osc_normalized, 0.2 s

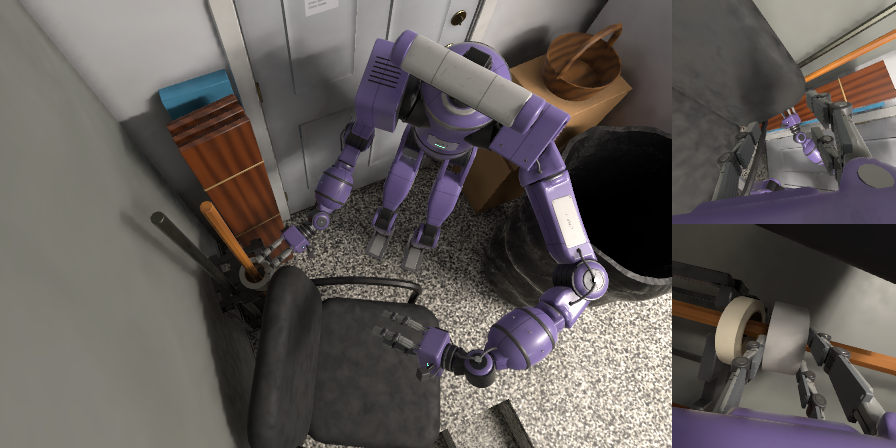R 498 -424 704, 88 -44 -16, 15 -7 99, 49. L 616 40 1024, -5 -89 -45, -34 -41 84, 72. Camera 795 -34 2164, -34 -14 -93, -38 93 0

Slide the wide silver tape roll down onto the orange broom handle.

[0.003, 0.001, -0.022, -0.001, 0.004, 0.006, 0.38, 0.000, 0.001, 0.000, 0.000, 0.000, 0.000, -0.13]
